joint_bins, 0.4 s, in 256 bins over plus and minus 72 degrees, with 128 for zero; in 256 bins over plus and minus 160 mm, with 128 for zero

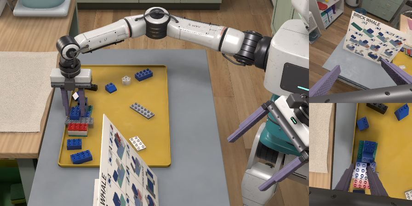R joints -47 100 35 50 -77 84 117, 343 -730 55, 0 0 -100, -48 88 0, 41. L joints 108 21 -75 86 96 -73 43, 541 -53 323, 38 -53 -76, -51 -81 30, 128. Torso joints 342. Base. Camera 1401 172 1185, -68 -38 -62, -49 87 1

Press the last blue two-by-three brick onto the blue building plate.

130 128 128 128 127 130 128 90 128 128 128 128 128 128 128 255 128 128 128 128
